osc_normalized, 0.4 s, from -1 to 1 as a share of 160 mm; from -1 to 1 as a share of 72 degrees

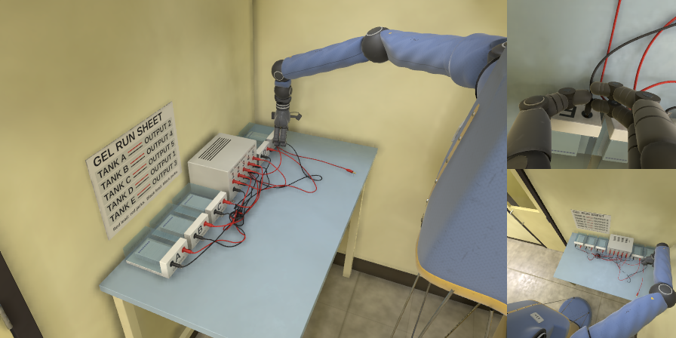R 885 -655 44, 0 1 -100, -25 97 0, 0, tips 0 -12 159, 15 7 160, -15 11 161. Base. Camera 136 843 1016, 43 -71 -55, -86 -51 -2

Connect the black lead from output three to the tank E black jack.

[0.038, 0.006, -0.001, 0.000, 0.000, 0.000, 1.00, 0.000, 0.020, -0.012, 0.000, -0.008, -0.007, 0.000, -0.009, -0.005, 0.000, 0.000, 0.000]
